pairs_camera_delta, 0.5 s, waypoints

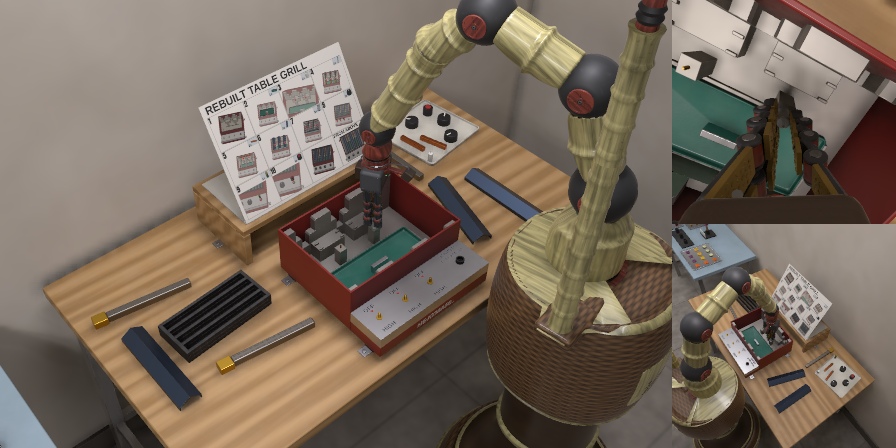R 95 -17 2012, 1 71 71, 33 -67 66, 11. Base. Camera 1503, 0 -71 -70

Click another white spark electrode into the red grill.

position x=-1 y=-4 z=-4 grip=+12 | base forward=+0 left=+0 turn_left=+0.0
